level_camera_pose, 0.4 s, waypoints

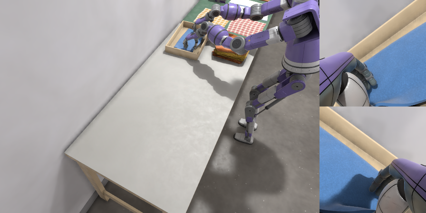R 314 1044 1618, 2 100 -1, -91 2 41, 42, tips 15 18 124, 21 75 125, 4 76 125, -12 76 121. L 233 1045 1431, 1 100 -1, 91 -2 -42, 42, tips 15 -18 124, 21 -75 126, 4 -75 125, -12 -76 122. Base. Camera 1091, 0 78 63, 100 0 0
R578761655502600499409502541042t500500500i500500500m500500500r500500500 L558761608501600499591498458042t500500500i500500500m500500500r500500500 B500500500

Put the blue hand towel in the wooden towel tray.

R582759653502600499409502541043t500499500i500501500 L562759606i500499499
